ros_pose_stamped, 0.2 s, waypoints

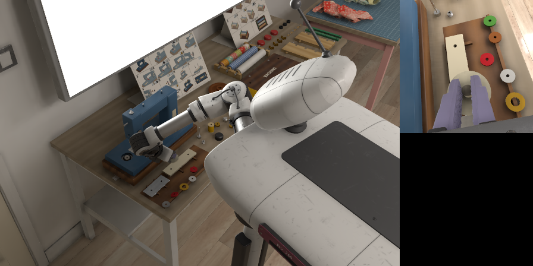R 729 -38 131, 17 -65 -74, -97 -25 0, 13. Base. Camera -244 585 1266, 59 -46 -66, -62 -79 0
pose: {position: {x: 0.7293, y: -0.0381, z: 0.1310}, orientation: {x: 0.739, y: -0.570, z: 0.283, w: 0.220}}
gripper: {position: 0.0127}
base: {forward: 0.0000, left: 0.0000, turn_left: 0.000}

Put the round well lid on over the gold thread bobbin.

pose: {position: {x: 0.7907, y: 0.0436, z: 0.1307}, orientation: {x: 0.741, y: -0.567, z: 0.286, w: 0.216}}
gripper: {position: 0.0097}
base: {forward: 0.0000, left: 0.0002, turn_left: 0.000}
